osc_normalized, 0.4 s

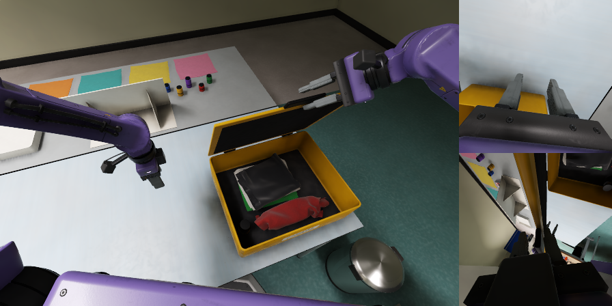R 528 -140 466, 17 74 -65, -73 -35 -59, 31. L 405 260 227, 0 0 -100, 90 43 0, 46. Base. Head 6 54. Camera 122 7 784, 58 6 -81, 10 -100 0

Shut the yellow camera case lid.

[-0.190, -0.097, -0.108, 0.109, -0.028, 0.068, 0.41, 0.000, 0.000, 0.000, 0.000, 0.000, 0.000, 0.03, 0.000, 0.000, 0.000, 0.000, 0.000]
